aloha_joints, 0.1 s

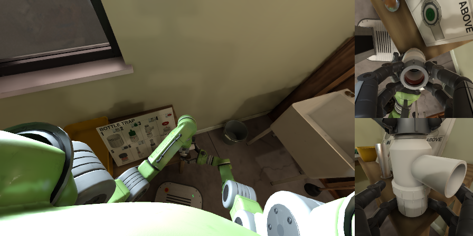R joints 7 -10 31 21 -122 98 102, 367 16 829, 19 97 -14, 98 -19 1, 98, tips 19 -56 146, 18 58 146, -18 29 144, -18 -35 147. L joints -32 -27 52 81 50 -134 -98, 364 21 937, 0 -1 -100, 100 2 0, 33, tips 20 25 146, 18 -24 146, -18 -21 145, -18 23 145. Torso joints 840. Base. Camera 100 13 1672, 52 10 -85, 19 -98 0
[-0.554, -0.471, 0.911, 1.408, 0.868, -2.333, -1.702, 0.27, 0.020, 0.025, 0.146, 0.018, -0.024, 0.146, -0.018, -0.021, 0.145, -0.018, 0.023, 0.145, 0.126, -0.176, 0.536, 0.369, -2.135, 1.710, 1.776, 0.78, 0.019, -0.056, 0.146, 0.018, 0.058, 0.146, -0.018, 0.029, 0.144, -0.018, -0.035, 0.147, 0.840, 0.000, 0.000, 0.000]

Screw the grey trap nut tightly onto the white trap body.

[-0.551, -0.436, 0.850, 1.457, 0.903, -2.380, -2.160, 0.15, 0.019, 0.003, 0.137, 0.019, 0.008, 0.131, -0.017, 0.007, 0.132, -0.017, -0.006, 0.132, 0.126, -0.169, 0.530, 0.365, -2.137, 1.711, 1.776, 0.77, 0.019, -0.057, 0.146, 0.018, 0.058, 0.146, -0.018, -0.017, 0.121, -0.018, 0.016, 0.123, 0.840, 0.000, 0.000, 0.000]
